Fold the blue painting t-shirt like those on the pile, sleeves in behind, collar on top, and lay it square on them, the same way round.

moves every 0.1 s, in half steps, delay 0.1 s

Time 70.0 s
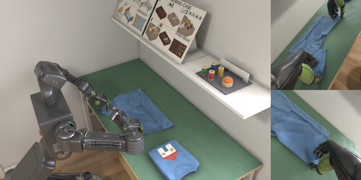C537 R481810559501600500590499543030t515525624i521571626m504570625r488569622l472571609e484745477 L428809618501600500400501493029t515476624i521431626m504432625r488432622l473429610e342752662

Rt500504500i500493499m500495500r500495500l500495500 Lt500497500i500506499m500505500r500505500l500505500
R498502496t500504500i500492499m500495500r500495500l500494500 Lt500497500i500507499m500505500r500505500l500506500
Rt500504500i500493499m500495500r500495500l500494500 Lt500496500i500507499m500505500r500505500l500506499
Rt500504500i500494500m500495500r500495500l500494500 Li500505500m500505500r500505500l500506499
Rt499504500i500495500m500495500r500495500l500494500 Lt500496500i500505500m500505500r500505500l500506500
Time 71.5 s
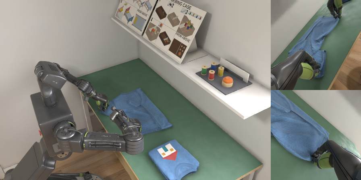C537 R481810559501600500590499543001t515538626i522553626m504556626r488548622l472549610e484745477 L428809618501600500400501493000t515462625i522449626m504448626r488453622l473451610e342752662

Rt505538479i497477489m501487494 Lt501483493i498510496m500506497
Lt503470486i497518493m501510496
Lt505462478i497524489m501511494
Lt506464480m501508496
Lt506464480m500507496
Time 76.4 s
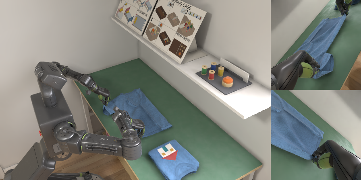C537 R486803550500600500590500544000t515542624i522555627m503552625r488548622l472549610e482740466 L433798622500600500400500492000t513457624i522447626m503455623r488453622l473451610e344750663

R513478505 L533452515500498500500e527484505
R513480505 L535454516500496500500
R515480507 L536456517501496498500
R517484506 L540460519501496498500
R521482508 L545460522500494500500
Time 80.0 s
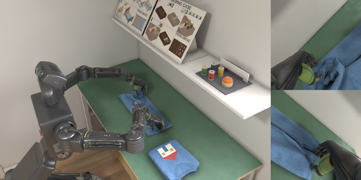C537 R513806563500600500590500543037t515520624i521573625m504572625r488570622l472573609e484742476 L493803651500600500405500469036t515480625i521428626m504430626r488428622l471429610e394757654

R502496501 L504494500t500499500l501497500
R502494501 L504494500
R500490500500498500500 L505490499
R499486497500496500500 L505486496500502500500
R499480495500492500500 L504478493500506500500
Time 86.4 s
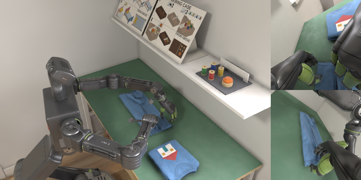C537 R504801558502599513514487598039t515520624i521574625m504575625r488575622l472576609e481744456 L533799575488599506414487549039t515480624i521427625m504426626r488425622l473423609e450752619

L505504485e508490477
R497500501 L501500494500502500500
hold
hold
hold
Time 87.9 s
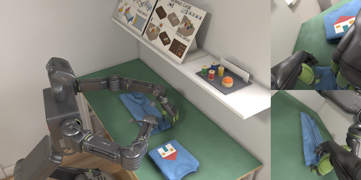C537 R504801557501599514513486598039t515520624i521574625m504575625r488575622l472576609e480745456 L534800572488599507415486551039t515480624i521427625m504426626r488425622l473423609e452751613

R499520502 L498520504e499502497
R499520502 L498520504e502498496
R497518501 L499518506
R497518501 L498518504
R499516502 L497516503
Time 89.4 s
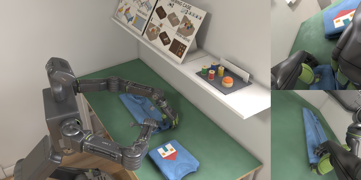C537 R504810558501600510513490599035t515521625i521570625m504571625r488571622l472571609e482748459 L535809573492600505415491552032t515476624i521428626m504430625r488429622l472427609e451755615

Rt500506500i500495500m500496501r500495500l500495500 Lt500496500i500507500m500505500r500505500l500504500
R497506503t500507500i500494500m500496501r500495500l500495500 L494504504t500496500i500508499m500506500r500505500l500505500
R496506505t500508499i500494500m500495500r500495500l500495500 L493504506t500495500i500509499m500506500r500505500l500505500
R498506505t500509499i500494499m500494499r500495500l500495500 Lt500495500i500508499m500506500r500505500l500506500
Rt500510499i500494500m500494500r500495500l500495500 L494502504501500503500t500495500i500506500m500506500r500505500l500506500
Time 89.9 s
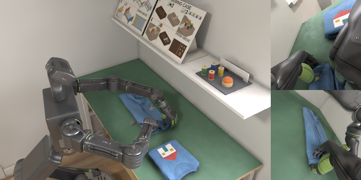C537 R504810558501600509513491599029t515519625i521562626m504565626r488563622l472564609e482747460 L534809574493600504415492552019t515472625i521437626m504438626r488437622l472433610e450756617

R498506505503500499500i500494500m500495500r500495500l500495500 Lt500495500i500505500m500506500r500505500l500506500
Rt500510499i500495500m500495500r500495500l501495500 L497502503502500501500t500495500i500505500m500506500r500505500l500506500
Rt500510499i500493499m500494499r500495500l501495500 Lt500494500i500506500m500506500r500505500l500506500
R498506504t500511499i500493500m500495500r500495500l500495500 L497502503t500493499i500506499m500506499r500506500l500506500
R498506504t501510499i500494499m500495500r500495500l500495500 Lt500492499i500506499m500507499r500506500l500506500
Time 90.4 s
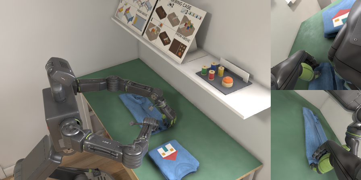C537 R504810559502600509513491599016t514524625i521554626m504557625r488556622l473556609e482747460 L533809574491599505415490552007t515468625i521444626m504447626r488445622l472443610e450755617

R497506503502500501500t501510499i500494499m500495500r500495500l500495500 Lt500497499i500506499r500506500l501506500
R497506501t501509500i500495499m500495500r500495500l500495500 L498502504r500506500l501506500
Rt500508500m500495500r500495500 Li500505499
Rt500509499i500497499m500494499 Lt500489498i499503499m501503499
R496506498500500500500t500511499 Lt502475492i499510496m501506497
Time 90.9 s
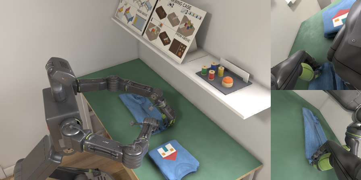C537 R504810559501599510512490599003t515532626i521549625m504551626r488548622l472549609e482747460 L533809574491599505415490552002t515467625i522449626m504452626r488453622l473451610e450755618

Rm500499499 Lt504463484i498517492m501510495
R496504498t502519494i499492497m500495497 L497502503t505460480i498520490m501512494
R495490502t504532486i498484493m501490495 L498488505i497521490
R493474506t506541478i497478489m501487493 L496472509498500499500
R490460509501498503500 L494458513497500497500m502511493
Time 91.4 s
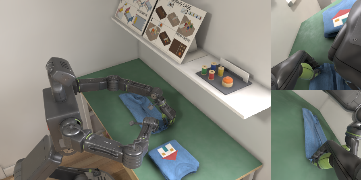C537 R504808560501599510512490599000t513538625i520549625m505550626r488547622l472549609e482747460 L533807575491599505415490552000t516463625i521448626m504452626r488453622l473451610e450755618

R488456512 L491456516495500496500
R486458516502498501500 L489456519495500498500
R486460518501498503500t507536480 L491460520496502500500
R486462516501498503500 L492464518496502500500
R487468514501498503500 L492468518
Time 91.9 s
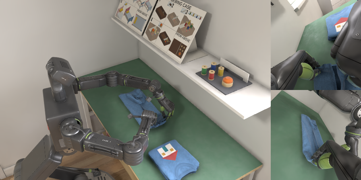C537 R501798563499599511511489599000t513541624i521548625m503550626r488547622l472549609e483743461 L532797579493600501415494553000t516463625i522448626m503453626r488453622l473451610e448751625

R491476511m502487494 L494476513498500499500
R495484507502500501500 L495484507
R497492503 L496492505
hold
hold
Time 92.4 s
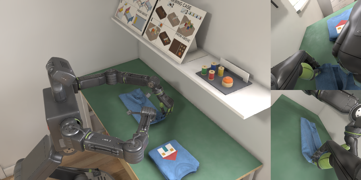C537 R500794565498599513510487599000t514541624i522548625m508551627r488547622l472549609e483742462 L531793581494600500415494553000t516463625i522448626m503453626r488453622l473451610e447749628

hold
hold
Rm497486492
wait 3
Rt507535481
R496494505 L496494505e498490504
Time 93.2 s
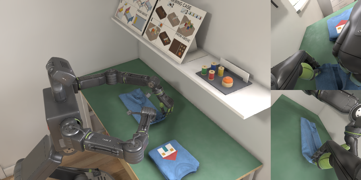C537 R500794565498599513510487599000t512542624i521548625m503551627r488547622l472549609e483742462 L531793581493600500415494553000t516463625i522448626m503453626r488453622l473451610e447750628

R488480517e505488513 L490480518498500499500
R482466531502498501500e508478526 L484464532496500498500
R479460539503498503500 L480458541495500498500
R477462538503498503500 L480462541496500500500
R479456539504498502500 L481458538496500500500
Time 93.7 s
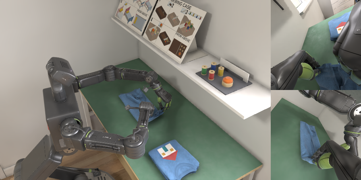C537 R497787572496599514509486599000t512542624i521548625m503551627r488547622l472549609e485738466 L528786588495600497415497553000t516463625i522448626m503453626r488453622l473451610e444747634

R480460535504498502500 L481460538
R478460534503498503500 L481460538496502498500
R478462536503498503500 L480460539496500498500
R479462539504498502500 L480462541496500500500
R479464539504496502500 L480464539
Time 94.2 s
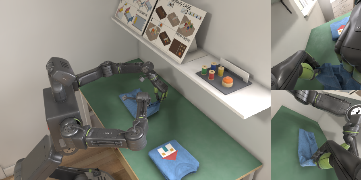C537 R491777582493598517508484598000t512542624i521548625m503551627r488547622l472549609e487734474 L523775598495600494415499553000t516463625i522448626m503453626r488453622l473451610e438744643

R478468541e504482537 L478468541
R478472540502498501500e503480538 L477470542498500499500
R474474543504496502500e503488538 L477472547
R474474545504496502500e502490540 L477476547499500502500
R475476546502496501500e500490544 L476478544499500502500
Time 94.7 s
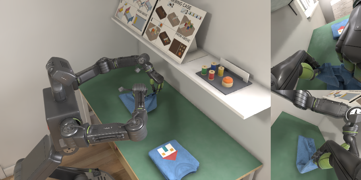C537 R486769594491598519505481598000t512542624i521548625m503551627r488547622l472549609e488730484 L517768610495600492415500553000t516463625i522448626m503453626r488453622l473451610e432741650

R476476544502496501500e500490546 L476476544
R474484543504496502500e499494543 L475482546
R474490543504498500500 L475488546
R475502546504498500500 L475502548
R474514550505496498500 L474514550
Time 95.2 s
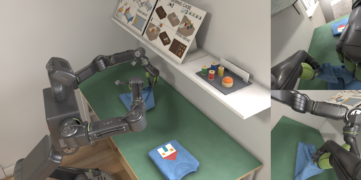C537 R479765607490597521502479598000t512542624i521548625m503551627r488547622l472549609e487727496 L511764623495600492415500553000t516463625i522448626m503453626r488453622l473451610e426740656

R474524550507496499500 L474524550e470508524
R472528549507496499500 L473528551
R472530549507496499500 L473530551
R472532549507496499500 L474532550
R475532548504496500500 L475530548503500499500
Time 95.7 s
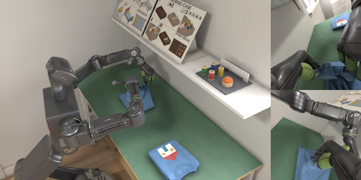C537 R472773621490596526497474596000t512542624i521548625m503551627r488547622l472549609e486731509 L504772638495600492415500553000t516463625i522448626m503453626r488453622l473451610e417744663

R476532544504496500500 L475532546
R478534540505496498500e488520543 L477532542
R479536537505498498500 L479534537
R479536532505498498500 L481536533503500499500
R482538531505498498500e490542533 L482538531
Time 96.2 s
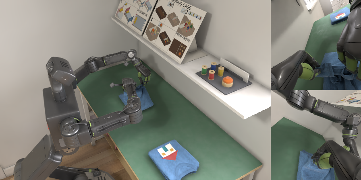C537 R466783634490595529494470595000t512542624i521548625m503551627r488547622l472549609e483737521 L498781650495600493415500553000t516463625i522448626m503453626r488453622l473451610e409749667

R482540531 L482540531503500499500
R482538531503498499500e482556536 L481538533
R482538531503498497500e480566531 L481538533503500499500
R482538531503498497500e477550532 L482538531
R483532528504498500500e479530528 L486532527
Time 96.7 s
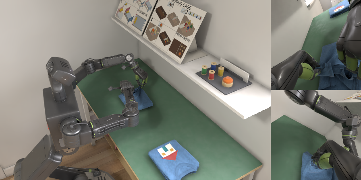C537 R461794643491594532491468594000t512542624i521548625m503551627r488547622l472549609e479751529 L493793660496600495415500553000t516463625i522448626m503453626r488453622l473451610e403753669

R486528522 L488528523501500498500
R492520514503500499500 L489518515
R492510508 L492508508
L497500501
hold
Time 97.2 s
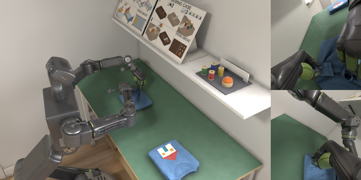C537 R459800648491594533491466593000t512542624i521548625m503551627r488547622l472549609e475756535 L491799665497600495415500553000t516463625i522448626m503453626r488453622l473451610e400756669

R499496497 L499498497
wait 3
L500496496
L501496494
hold
hold
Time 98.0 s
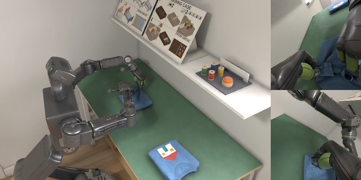C537 R459800648491594534491466593000t512542624i521548625m503551627r488547622l472549609e475756535 L491799665497600495415500553000t516463625i522448626m503453626r488453622l473451610e400756669

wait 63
R497498497498500499500 L498498499
R496504500493500497500 L497506501501500494500
R493510506489500495500 L494512504499500488500
R492514508487500494500 L492516508497500488500
R492516508485502494500 L492516508497500488500
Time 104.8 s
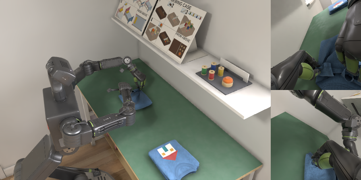C537 R458801649493595529490470595000t512542624i521548625m503551627r488547622l472549609e474755537 L491800665501600495415504553000t516463625i522448626m503453626r488453622l473451610e398757670

R493514506487502494500e478508525 L495514507499500488500
R494510504489502495500e480512522 L495510507500500491500
R495506502493500497500 L495506502499500493500e488500503
R497502501495500498500 L497502501
hold
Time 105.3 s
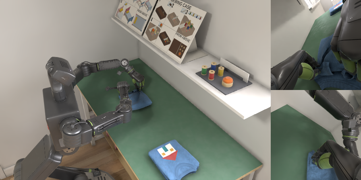C537 R457805651498598518490482598000t512542624i521548625m503551627r488547622l472549609e469755543 L490804667511599492416513553000t516463625i522448626m503453625r488453622l473451610e393760671

R499500497 L499500497501500498500
hold
hold
hold
R498498499t508534482i497481490r500501500l500501500 L498498499t503464481i497521490m502510494r500499500l500499500
R497496501t506520490i499493496m501496496r499507501l498507501 L496498500t502476489i498510495m501500497r499492501l499495500
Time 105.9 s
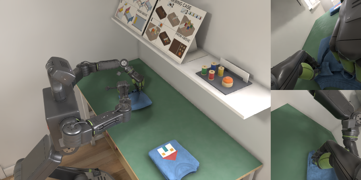C537 R457806651498599517490483598000t512542624i521548625m503551627r488547622l472549609e468755544 L490805668512599493416514553000t516463625i522448626m503453625r488453622l473451610e392759671

R497496503t503495499i500511501m501510498r499518501l498517501 L493498501t499500498i499491500m500488501r499483502l498484501
R496496505t503479501i499523501m501522501r499521501l500522500 L493496501t499516500i500482499m500479501r499477500l499476500
R496496505t504476501i499523500m501518499r501519499 L493496501t499520501i499483500m501483500r501483499
R498496504t502480501i499517499m501512499 L493496501t499518501i500486499m501486499l501489499
R499496502t500493500i500506499l501505500 Lt499507500i500495499m500493499r501495499l501495499
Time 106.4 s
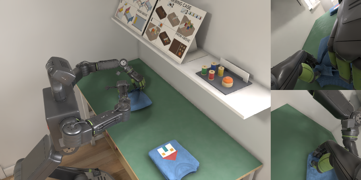C537 R457805653498599517490483598026t515528624i521567626m504570627r487568623l471570610e467755545 L488805669512599493416514553025t515473624i521432626m504434626r487432622l471430610e391759671

R499496502i500501500l501503500 L496496500t500501500i500499500
R498494504m500499500 L493494501
R497492503503500499500t500501500m500499500 L492490503501500503500
R496486505 L493484506
R498480505504500500500 L495478507503500503500
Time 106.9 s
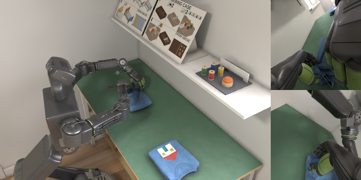C537 R456805654498598517490482598037t515521624i521573625m504572625r488573622l472575609e466755547 L487804670511599493416513553037t515479624i521427626m504427625r488427622l472425609e390759672

R496474505 L496472505504500506500
R498468499504500500500 L500468500504500506500
R501464492506500501500 L503464493506500507500
R505460485506500501500 L506458487505500509500
R504460480506500501500 L509458484505500509500
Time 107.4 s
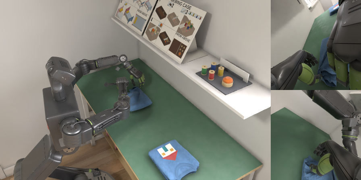C537 R457798655498598521490479597036t515521624i521573625m504572625r488573622l472575609e467753546 L486797671506600496416507553037t515479624i521428626m504427625r488427622l472425609e392756672

R507464479506500501500 L510462482506500507500
R505474483 L506472485505500504500
R502482490502500501500 L501482492503500503500
R498490495 L500492496
hold
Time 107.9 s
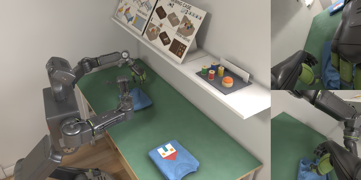C537 R458790652498597525490474596036t515521624i521573625m504572625r488573622l472575609e472750541 L488789668500600500415500553037t515479624i521428626m504427625r488427622l472425609e397752671

hold
hold
R512498473498500499500t500493500i500507500m500507500r500507500l500507500e514494482 L513498471502504501500t500506500i500493500m500493500r500493500l500494500
R525500448496498500500e529492465 L524498445501508503500
R532500438494498499500 L532498433501512503500
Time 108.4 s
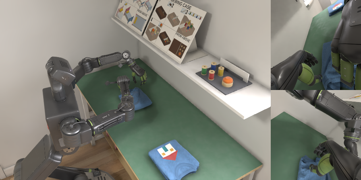C537 R460790648498597524490476596042t515518624i521576625m504576625r488576622l472579610e473749539 L490789664499600500417499555043t515482625i521424626m504424625r488423622l472421609e398752671

R529500439494498499500 L531498435502512501500
R527498440494498499500 L528500436502510501500t500501500e537494486
R527500440494498499500 L527500438502510501500e538494484
R528500440494498499500 L528498436502512501500
R528500440492498499500 L530500437503510503500
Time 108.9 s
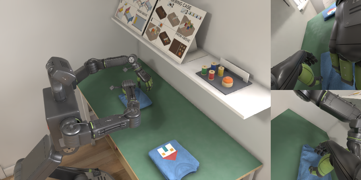C537 R468791631498598519488481597050t515514624i521579625m504579625r488580622l472582609e482748525 L499790647498600502423497564050t515485624i521421626m504420625r488420622l472419609e409752667

R527502444494498499500 L528500440503510503500
R525504448494498499500 L525504443502510501500
R523510453494498499500 L520510450502508501500
R518512460494500499500e508496471 L517514457503506503500
R514514467496500500500 L513514466503504503500
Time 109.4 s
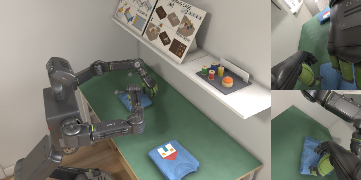C537 R475793617498599513486487598050t515514624i521579625m504579625r488580622l472582609e486749513 L506792632495600504429494570050t515485624i521421626m504420625r488420622l472419609e419753660

R511512474496500498500 L510512472502504501500
R508510482 L506510481
R502504490 L503506488502502501500
R501502494
hold
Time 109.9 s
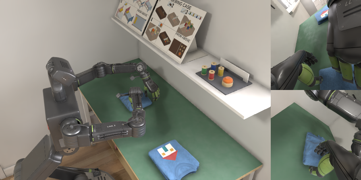C537 R478796613499599511486489598050t515514624i521579625m504579625r488580622l472582609e487749509 L508795627494600506431491572050t515485624i521421626m504420625r488420622l472419609e424754657

hold
hold
R500504500502498501500t500505500i500495500m500495500r500495500l500496500 L498506499502500501500t500495500i500505500m500505500r500505500l500505500
R502512501 L496514500503502503500
R503518499504498502500l500496500 L495518502505504504500
R503518499506496501500t500508499i500497500m500499500 L495516502505504504500t500493499i500504499
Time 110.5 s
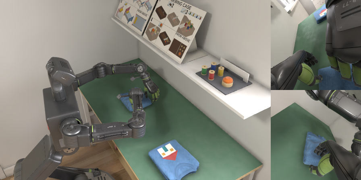C537 R478798613498599512485488598042t515518624i521575625m504575625r488576622l472578609e487750509 L508797628492599508432489572042t515482625i521425626m504425625r488424622l472423609e424754656

R503516499t500501500i500499500 L493516501505502504500t500499500i500501500m500501500
R501516498504498500500t500506500i500497500m500498500 L494516499505502502500
R498516499t500497500i500501500m499500500 L496516500504502502500i500499500
R498516499t500498500 L498514499
R498516499m500501500 L498514499t500501500e503498499
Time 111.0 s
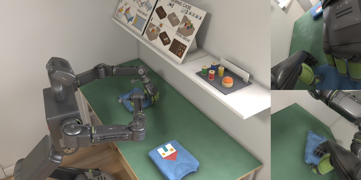C537 R479803613498599515483485597036t515522624i521573625m504574625r488575622l472577609e486755507 L507802629490599511434484573039t515480624i521426625m504426625r488425622l472424609e425756656

R498516499 L498514499e503498499
R498514499 L498514499e501506498
R498514499 L498514499
R500514500 L498512499
R501510498 L499510497
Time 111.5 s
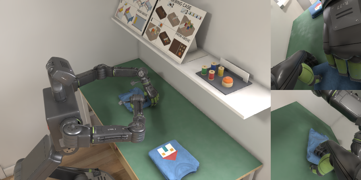C537 R479808614498599515483485597039t515520624i521574625m504574625r488575622l472577609e486758508 L506807629489599511434484573039t515480624i521426625m504426625r488425622l472424609e424757656

R499506497 L499508497
R499504497
Ri501499501r499500500 L498502499
R499502497
Rm500499501
hold
Rt500499501r500499500
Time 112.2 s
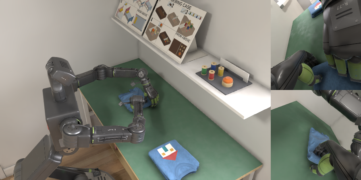C537 R479809614498599516483484597039t515520624i521574626m504574626r487575622l472577609e486759508 L506808629490599511434485573040t515481624i521426625m504426625r488425622l472424609e424758655

Rt500503501i500493500m500495500r500495500l500496500 Lt500495500i500504500m500504500r500505500l500505500
R498502499t500504500m500494499 L498502499502500501500m500505500
R498502499502500501500t500505500i499492500m500494500r500495500l500496500 L496502500503500503500t500495500i500505500r500505500l500505500
R498504499504500502500t500506500i499492499m500494500r500495500l500495500 Lt500495500i500505500m500505500r500505500l500505500
R498502499i500492499m500495500r500495500 L496502500504500502500t500495500i500505500m500505500r500505500l500505500
R498504499502500501500t500505500i500492500m500494500r500495500l500495500 L496502500504500502500t500494500i500505500m500505500r500505500l501505500
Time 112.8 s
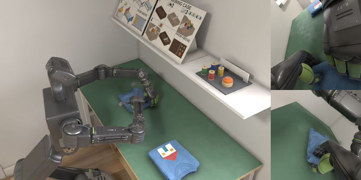C537 R479809614497598518483482597027t515524625i521565626m504568626r487569622l472571610e485760508 L506808629489599512434483573031t515477625i521430625m504432625r488432622l472431609e425758655

R497504501504500502500t500506500i500494500m500494500r500494500l500495500 L497502503503500503500t500494500i500506500m500505500r500505500l501505500
R498504499t500506500i500493500m500494500r500494500l500494500 L497502503503500503500t500493499i500506500m500505500r500505500l500505500
R498504499502500501500t500506499i500491499m500493499r500494500l500494500 L496502500503500503500t500493499i500506500m500505500r500505500l500505500
R498504499502500501500t500507499i500491499m500493499r500494499l501494500 L496502500504500502500t500493499i500506499m500505500r500505500l500505500
R498506499502500501500i500491498m500493499r500493499l501494500 L497502501504502502500i500507500m500505500r500505500l500505500
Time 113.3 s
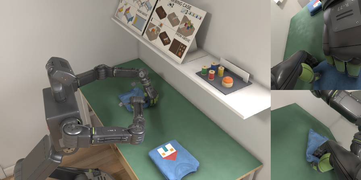C537 R479809616497598521483479596013t514530625i521556627m504560626r487561622l472563610e485761508 L506808630486598515434480573018t515472625i521437626m504440625r488440622l472439609e425757655

R498506499502500501500t501506500i500491498m500494500r500494500l500494500 L497502501503502503500t500493500i500506500m500505500r500505500l500505500
R499506497502500501500t501504500i500497499m500494500r501494500l500494500 L496502500503500503500i500505500m500506500r500505500l500505500
R499506497502500501500t501502499m500493499r501494500l500494500 Lt500498499i500507499m500506499r500505500l500505500
R499508497502500501500t502510498i499493498m500496498r501490499l500493500 L497502503502500501500i500507499m500507499r500505500l500505500
R499508497t503525492i498487495m501493496 L497504503502500501500i500507499m500507499r500505500l500505500
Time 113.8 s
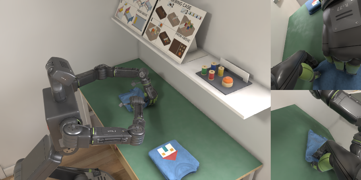C537 R478809616496597524483476596008t514529625i521551626m504555626r487554623l472553610e485762507 L505808630485597517435477573010t515470625i521445626m504445626r488447622l472446609e426756654

Rt505538484i498481491m501491494 Li500507498m500507499r500505500
Rt506541481i498478490m501490495r501492496 L497502501502500501500i500506499m500504499
Lt501484496i499508497m500505497
Ri498478489r502492496 Lt503470490i498515494m501508495
R497506497t506540480i498478489m500490495 Lt505460482i497520490m501511493
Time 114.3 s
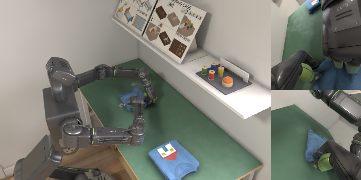C537 R479809616496597524483476595004t514533625i521550626m505553625r487551623l472549610e485763507 L505809630484597518435476572005t515470624i522449626m503450626r488453622l472451609e426756654

Li497521490
R496500498497500501500 L497496501t505463482m502512494
R495492498496500500500r501494497 L497488503498500499500t505463482i497522489
R494482499494500499500 L498478505495500496500t505463482i497523489m504512494
R493474501494500499500 L498472505495500496500t505463482i497524489m504513494
